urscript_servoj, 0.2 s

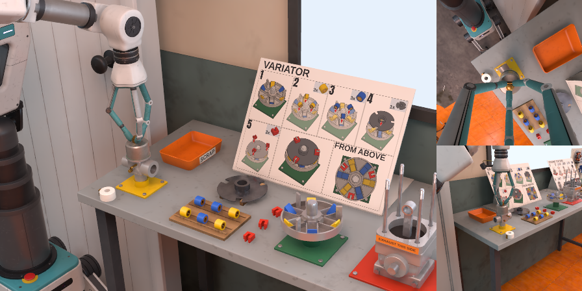R joints 129 11 -112 111 118 -67 56, 492 80 142, 0 0 -100, 85 53 0, 14, tips 0 -12 199, 12 7 199, -12 7 199. Torso joints 271. Camera 1702 -989 952, -58 66 -47, 77 64 -5
servoj([2.2580, 0.1948, -1.9515, 1.9343, 2.0517, -1.1726, 0.9756])
rq_move(235)
set_thumb([0.000, -0.012, 0.199])
set_index([0.012, 0.007, 0.199])
set_middle([-0.012, 0.007, 0.199])
set_torso([0.271])

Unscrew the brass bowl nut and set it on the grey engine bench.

servoj([2.1841, 0.2257, -1.8786, 1.9396, 1.9868, -1.2458, 0.4026])
rq_move(255)
set_thumb([0.000, 0.000, 0.195])
set_index([-0.003, -0.003, 0.193])
set_middle([0.003, -0.001, 0.193])
